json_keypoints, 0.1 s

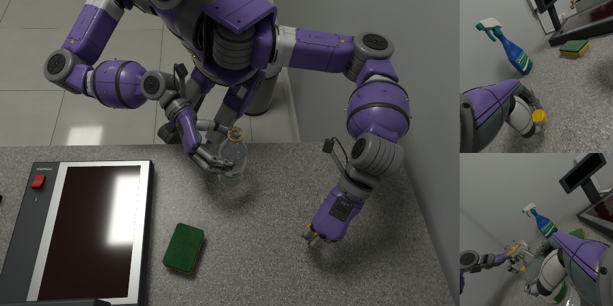R 255 352 1046, -48 84 -26, 87 50 0, 54, tips 16 13 124, 21 81 125, 4 83 125, -13 82 121. L 240 591 962, 0 0 -100, -98 -18 0, 23, tips 15 -27 124, 24 -65 125, 6 -65 125, -10 -41 57. Camera 537 556 1638, -40 -30 -87, -67 74 6
{"right": {"points": [313.0, 251.2, 1076.9, 223.2, 333.2, 1045.7, 287.0, 370.0, 1045.6], "thumb": [15.7, 13.3, 124.3], "index": [21.0, 80.6, 125.2], "middle": [3.6, 83.3, 125.2], "ring": [-12.8, 81.8, 121.4]}, "left": {"points": [239.9, 591.1, 1082.4, 218.6, 587.2, 962.5, 260.7, 594.8, 962.4], "thumb": [15.1, -26.9, 124.2], "index": [23.8, -64.5, 125.3], "middle": [5.8, -64.7, 125.0], "ring": [-10.0, -41.2, 57.2]}}

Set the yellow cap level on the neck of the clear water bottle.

{"right": {"points": [313.0, 251.2, 1074.0, 229.6, 336.8, 1042.8, 280.6, 366.1, 1042.6], "thumb": [17.3, 46.3, 116.2], "index": [20.3, 62.0, 122.1], "middle": [4.0, 71.9, 123.0], "ring": [-12.5, 77.2, 120.8]}, "left": {"points": [241.3, 575.9, 1131.9, 227.1, 573.1, 1011.9, 254.7, 578.1, 1011.8], "thumb": [19.0, -58.2, 112.3], "index": [21.5, -48.4, 119.8], "middle": [5.5, -49.8, 118.7], "ring": [-10.0, -41.6, 56.8]}}
